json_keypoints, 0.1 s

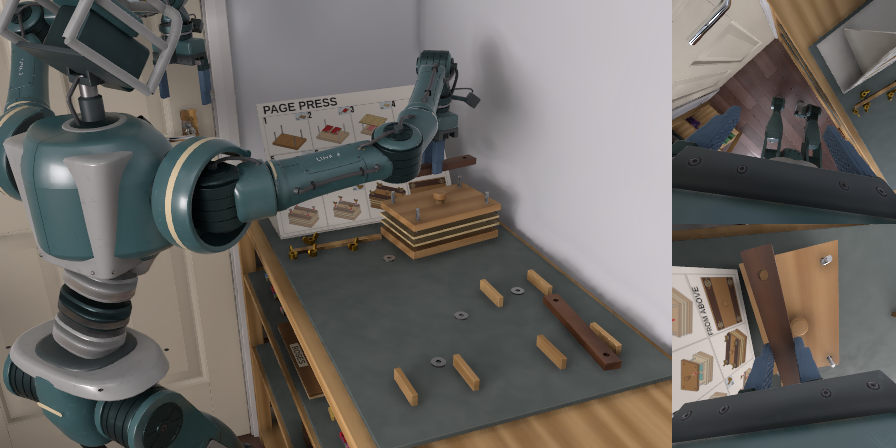R 585 -341 165, -1 1 -100, -51 -86 0, 27. L 389 150 310, 0 0 -100, 0 -100 0, 110. Base. Camera -705 -947 708, 75 50 -43, 54 -84 -4
{"right": {"points": [586.5, -341.7, 285.3, 597.4, -320.3, 165.3, 573.4, -360.9, 165.2]}, "left": {"points": [388.6, 150.2, 429.8, 388.7, 85.2, 309.8, 388.7, 215.2, 309.9]}, "base": [0.0, 0.0, 0.000]}

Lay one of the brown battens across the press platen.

{"right": {"points": [599.9, -325.0, 270.6, 610.3, -306.0, 150.8, 588.5, -341.1, 150.5]}, "left": {"points": [388.5, 150.2, 429.9, 388.6, 85.1, 309.9, 388.6, 215.1, 309.9]}}
